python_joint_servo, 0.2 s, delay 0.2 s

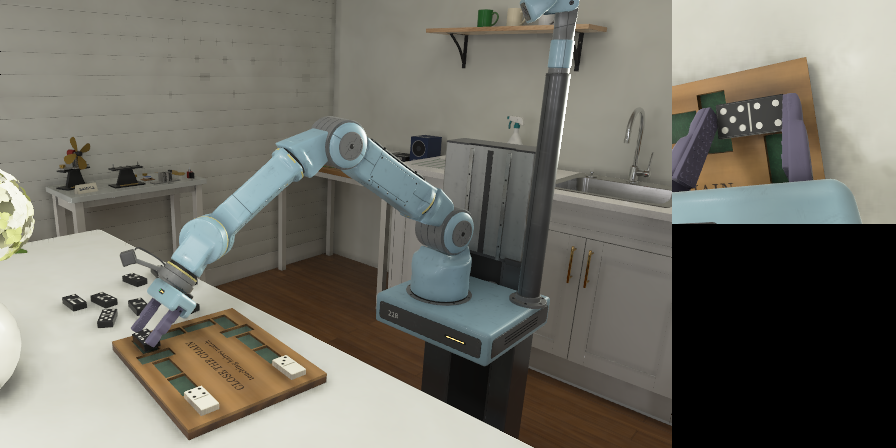R joints 10 50 -2 76 35 12 138, 804 -129 41, 71 -4 -70, -11 -99 -4, 55. Torso joints 517. Base. Camera 1201 719 488, -69 -67 -27, -70 72 3
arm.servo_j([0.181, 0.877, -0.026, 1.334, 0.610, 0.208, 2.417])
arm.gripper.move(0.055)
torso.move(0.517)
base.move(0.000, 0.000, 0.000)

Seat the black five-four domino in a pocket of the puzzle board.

arm.servo_j([0.214, 0.888, 0.027, 1.341, 0.626, 0.146, 2.396])
arm.gripper.move(0.052)
